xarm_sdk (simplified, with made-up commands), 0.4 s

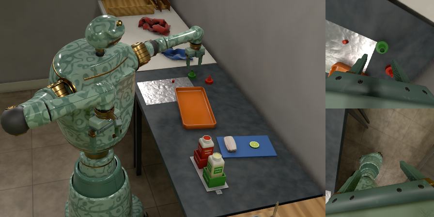R 333 -239 1126, 0 0 -100, 0 -100 0, 110. L 62 757 928, 2 -1 -100, 43 90 0, 68. Base. Camera 1154 -1000 2053, -49 66 -57, 79 62 4
right.set_servo_cartesian([333.2, -238.6, 1125.9, 179.7, 0.1, 0.1])
right.set_gripper_position(850)
left.set_servo_cartesian([61.5, 756.9, 928.1, -179.8, 1.1, 154.4])
left.set_gripper_position(524)
base.move(0.0, 0.0, 0.0)

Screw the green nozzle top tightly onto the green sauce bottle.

right.set_servo_cartesian([333.5, -238.8, 1126.1, 179.7, 0.1, 0.1])
left.set_servo_cartesian([47.2, 773.5, 907.2, -180.3, 0.3, 159.9])
